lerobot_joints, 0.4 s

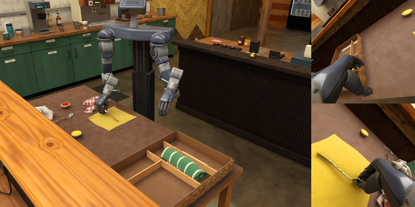R joints -39 -12 1 115 -31 -81 56, 361 -109 19, 2 -1 -100, 95 -32 2, 0, tips 15 32 124, 22 46 124, 4 45 124, -10 43 56, -22 41 51. L joints 58 31 -24 105 38 -101 -26, 448 383 173, 0 0 -100, -98 18 0, 75, tips 16 -2 124, 21 -92 125, 4 -92 125, -12 -93 121, -28 -94 108. Torso joints 649. Base. Camera 1871 869 964, -84 -32 -44, -36 93 0
{"right_j1.pos": -39.1, "right_j2.pos": -12.2, "right_j3.pos": 1.4, "right_j4.pos": 114.6, "right_j5.pos": -31.4, "right_j6.pos": -80.7, "right_j7.pos": 55.8, "right_grip.pos": 0, "right_thumb_x.pos": 15.0, "right_thumb_y.pos": 31.6, "right_thumb_z.pos": 124.0, "right_index_x.pos": 22.1, "right_index_y.pos": 46.1, "right_index_z.pos": 124.2, "right_middle_x.pos": 3.6, "right_middle_y.pos": 45.4, "right_middle_z.pos": 123.7, "right_ring_x.pos": -10.1, "right_ring_y.pos": 43.4, "right_ring_z.pos": 55.7, "right_little_x.pos": -21.8, "right_little_y.pos": 41.3, "right_little_z.pos": 51.1, "left_j1.pos": 58.1, "left_j2.pos": 31.4, "left_j3.pos": -24.2, "left_j4.pos": 105.0, "left_j5.pos": 37.8, "left_j6.pos": -100.5, "left_j7.pos": -25.8, "left_grip.pos": 79, "left_thumb_x.pos": 15.5, "left_thumb_y.pos": -1.7, "left_thumb_z.pos": 124.5, "left_index_x.pos": 20.7, "left_index_y.pos": -92.1, "left_index_z.pos": 125.1, "left_middle_x.pos": 4.3, "left_middle_y.pos": -92.2, "left_middle_z.pos": 124.8, "left_ring_x.pos": -12.4, "left_ring_y.pos": -92.9, "left_ring_z.pos": 121.3, "left_little_x.pos": -27.6, "left_little_y.pos": -93.6, "left_little_z.pos": 107.6, "t1.pos": 648.9, "forward.pos": 0.0, "left.pos": 0.0, "turn_left.pos": 0.0}

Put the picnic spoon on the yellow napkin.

{"right_j1.pos": -39.0, "right_j2.pos": -12.0, "right_j3.pos": 1.5, "right_j4.pos": 114.5, "right_j5.pos": -31.3, "right_j6.pos": -80.7, "right_j7.pos": 55.6, "right_grip.pos": 11, "right_thumb_x.pos": 14.7, "right_thumb_y.pos": 25.2, "right_thumb_z.pos": 124.0, "right_index_x.pos": 22.7, "right_index_y.pos": 55.3, "right_index_z.pos": 125.1, "right_middle_x.pos": 1.9, "right_middle_y.pos": 54.7, "right_middle_z.pos": 124.4, "right_ring_x.pos": -10.1, "right_ring_y.pos": 43.0, "right_ring_z.pos": 56.5, "right_little_x.pos": -21.1, "right_little_y.pos": 40.5, "right_little_z.pos": 51.8, "left_j1.pos": 58.1, "left_j2.pos": 31.4, "left_j3.pos": -24.2, "left_j4.pos": 105.0, "left_j5.pos": 37.8, "left_j6.pos": -100.6, "left_j7.pos": -25.8, "left_grip.pos": 79, "left_thumb_x.pos": 15.5, "left_thumb_y.pos": -1.7, "left_thumb_z.pos": 124.5, "left_index_x.pos": 21.5, "left_index_y.pos": -92.6, "left_index_z.pos": 125.4, "left_middle_x.pos": 4.4, "left_middle_y.pos": -92.5, "left_middle_z.pos": 124.6, "left_ring_x.pos": -12.5, "left_ring_y.pos": -93.3, "left_ring_z.pos": 121.2, "left_little_x.pos": -27.6, "left_little_y.pos": -93.7, "left_little_z.pos": 107.5, "t1.pos": 648.9, "forward.pos": 0.0, "left.pos": 0.1, "turn_left.pos": 0.0}
